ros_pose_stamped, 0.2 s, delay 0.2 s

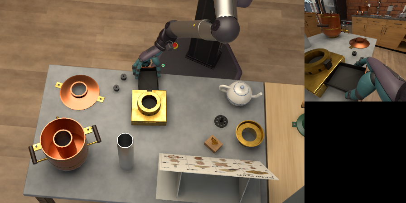R 459 -112 817, 48 27 -83, 49 -87 0, 83, tips 14 -1 124, 23 98 127, 6 97 125, -10 43 56, -22 42 51. Base. Camera 1344 281 2571, -40 -16 -90, -44 90 3
pose: {position: {x: 0.4594, y: -0.1116, z: 0.8174}, orientation: {x: -0.926, y: -0.245, z: -0.278, w: 0.073}}
gripper: {position: 0.0831}
thumb: {thumb_x: 0.0144, thumb_y: -0.0007, thumb_z: 0.1244}
index: {index_x: 0.0233, index_y: 0.0977, index_z: 0.1265}
middle: {middle_x: 0.0060, middle_y: 0.0971, middle_z: 0.1253}
ring: {ring_x: -0.0100, ring_y: 0.0431, ring_z: 0.0557}
little: {little_x: -0.0216, little_y: 0.0418, little_z: 0.0510}
base: {forward: 0.0000, left: 0.0000, turn_left: 0.000}

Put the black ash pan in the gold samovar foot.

pose: {position: {x: 0.4612, y: -0.1038, z: 0.8110}, orientation: {x: -0.923, y: -0.213, z: -0.313, w: 0.071}}
gripper: {position: 0.0682}
thumb: {thumb_x: 0.0176, thumb_y: 0.0395, thumb_z: 0.1205}
index: {index_x: 0.0218, index_y: 0.0819, index_z: 0.1285}
middle: {middle_x: 0.0061, middle_y: 0.0759, middle_z: 0.1233}
ring: {ring_x: -0.0101, ring_y: 0.0434, ring_z: 0.0555}
little: {little_x: -0.0212, little_y: 0.0417, little_z: 0.0510}
base: {forward: 0.0001, left: -0.0002, turn_left: 0.000}
